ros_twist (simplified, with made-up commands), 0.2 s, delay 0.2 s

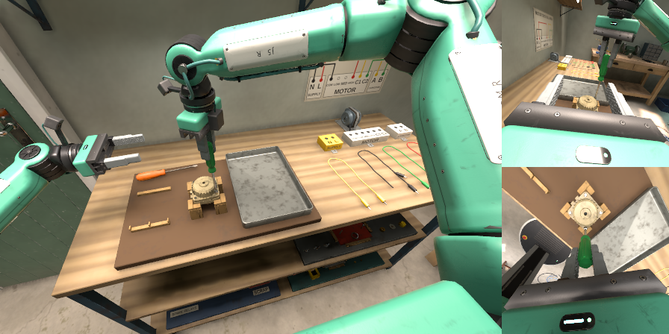R 551 -23 263, 1 -1 -100, 83 -56 1, 21. L 618 152 259, 0 -100 2, -100 0 0, 75. Base. Camera 136 -20 582, 71 -19 -68, -26 -97 0

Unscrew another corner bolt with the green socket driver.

right_twist: {linear: {x: -0.005, y: 0.001, z: 0.001}, angular: {x: 0.00, y: -0.02, z: 2.16}}
right_gripper: {position: 0.000}
left_twist: {linear: {x: 0.000, y: 0.000, z: 0.000}, angular: {x: 0.00, y: 0.00, z: 0.00}}
left_gripper: {position: 0.075}
cmd_vel: {linear: {x: 0.000, y: 0.000}, angular: {z: 0.00}}
